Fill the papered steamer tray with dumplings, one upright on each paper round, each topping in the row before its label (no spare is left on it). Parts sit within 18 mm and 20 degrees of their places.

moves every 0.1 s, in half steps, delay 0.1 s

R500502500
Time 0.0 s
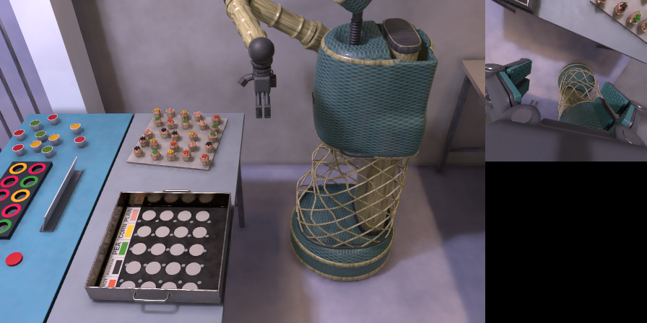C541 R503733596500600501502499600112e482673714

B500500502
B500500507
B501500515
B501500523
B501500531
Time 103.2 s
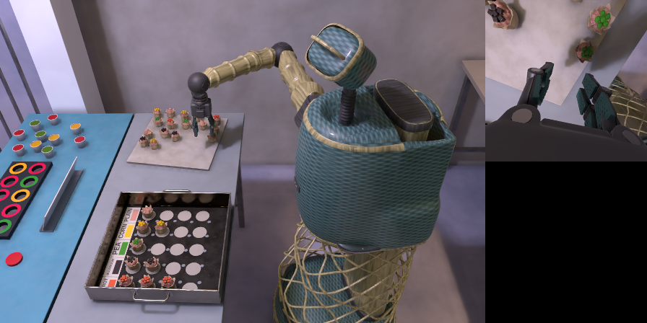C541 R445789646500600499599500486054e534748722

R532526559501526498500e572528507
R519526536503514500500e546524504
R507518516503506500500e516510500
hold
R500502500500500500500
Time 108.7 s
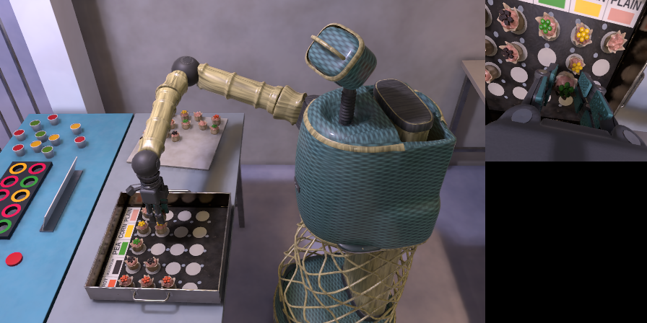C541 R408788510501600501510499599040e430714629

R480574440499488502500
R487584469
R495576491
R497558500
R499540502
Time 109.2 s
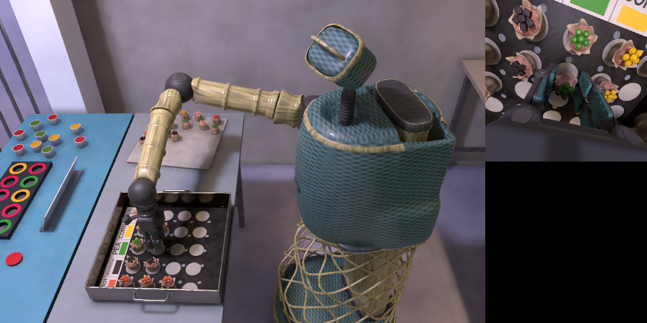C541 R405805504500600501507499600040e426723619

R500524500
R500510500
hold
hold
R500502500500500500512
hold
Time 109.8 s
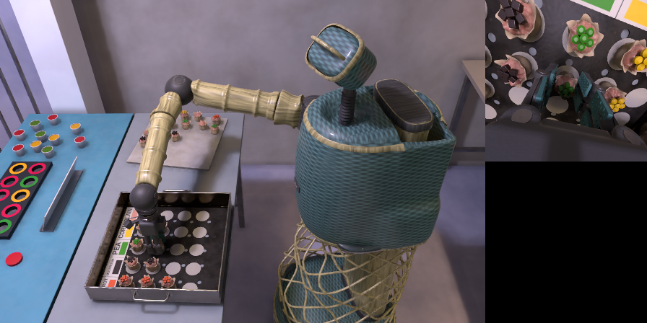C541 R405808504500600500507500600040e426724619

hold
hold
R500490500
R500466500
R502440504e507472513
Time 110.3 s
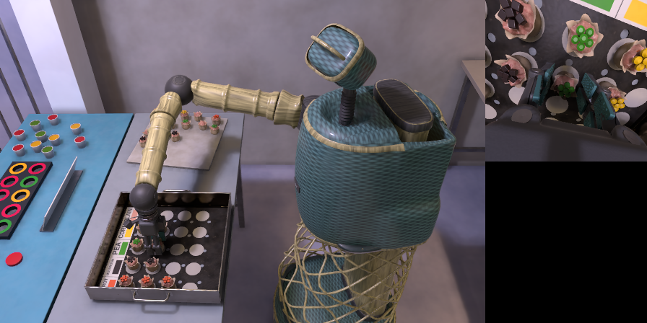C541 R405806504500600500507500600052e426722619

R504420514e511464522
R507424539e517464545
R513440573
R517468599500500500503
R518486610
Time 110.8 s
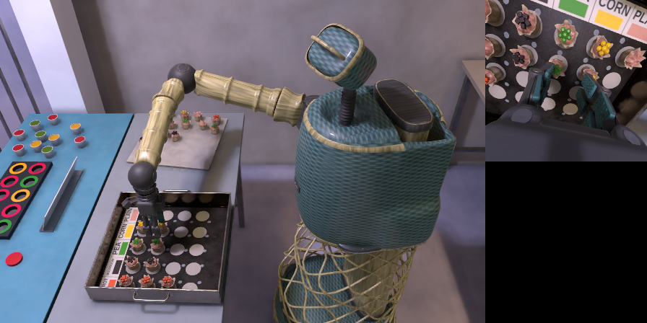C541 R408788518499600500507500600054e432715635

R519500613501498498500
R520504612e546510605
R520504612e552514604
R519504613e557514601
R519502613501498498500e564512601
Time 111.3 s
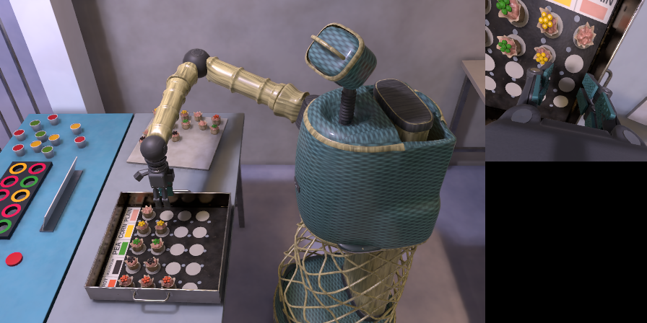C541 R413787548500600500506500600055e446717663

R519502613e568514597
R520504612e572518592
R520504612500498500500e579520590
R519502613e584522587
R519502613503498500500e583524578
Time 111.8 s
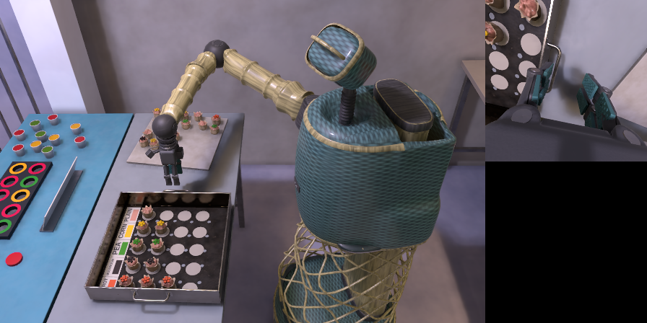C541 R418787575500600499505501600055e466722688

R518502610503498500500
R518502610
R520502612501498498500
R520502612
R518502610503498500500
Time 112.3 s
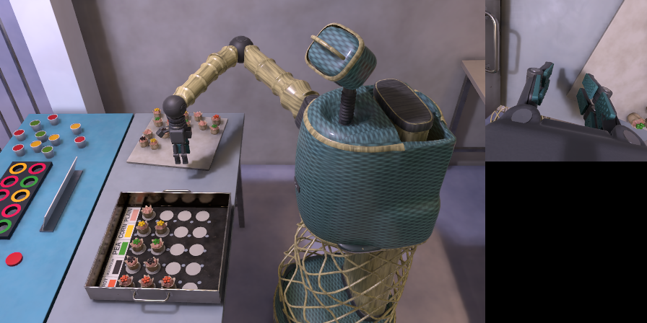C541 R423787605500600499503501600055e492730707

R518502610
R518502610502498501500
R517502612
R517502612501498498500
R518502610
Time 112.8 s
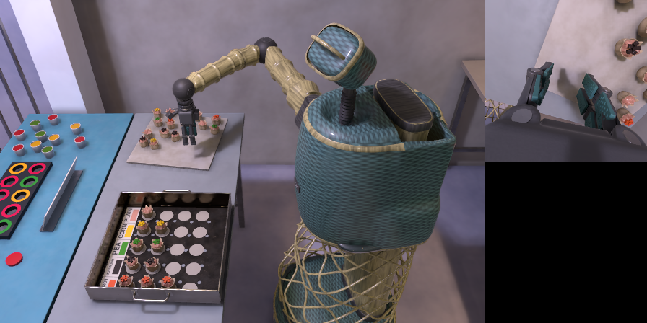C541 R429787638500600499501501600055e518740718

R520502612
R520502612
R517506612e575526512
R516514611503498500500e571522508
R515522595
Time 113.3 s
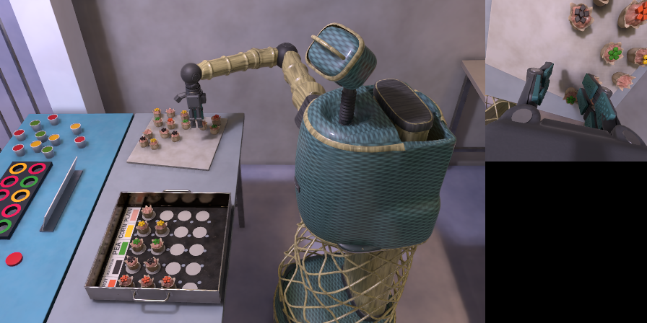C541 R434789668501600499500501600055e540749722

R511528566
R505526538
hold
hold
R499498494502500501500
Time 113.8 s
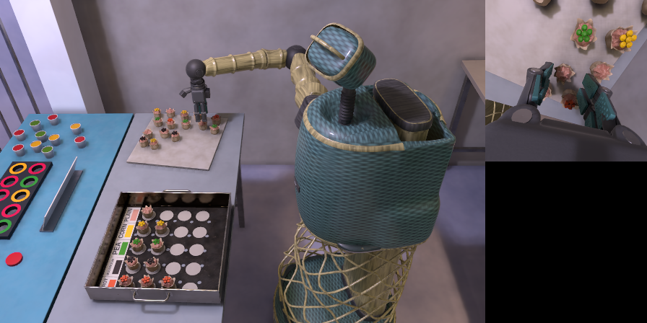C541 R436794678501600499500501600055e546751722

hold
R501514496
R502542494
R501556496
R500552497
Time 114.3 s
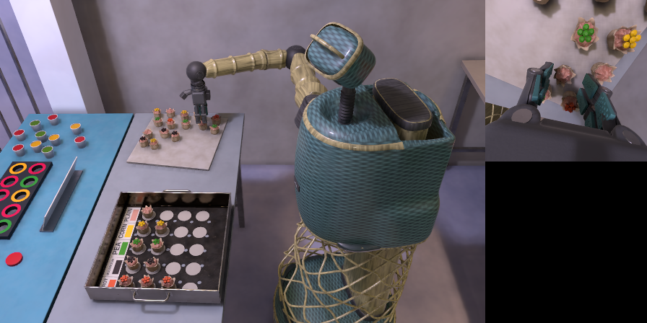C541 R436800678500600500500500600055e546751722

R500538500
R500522500
R500512500
hold
hold
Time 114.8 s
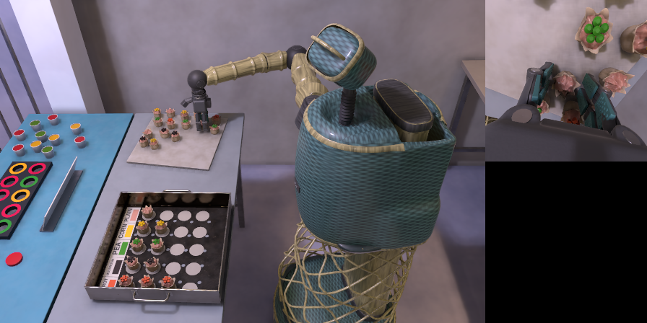C541 R436806678500600500500500600055e547751722

hold
R500500497502500501487
hold
R501498498500500500500
R501498498
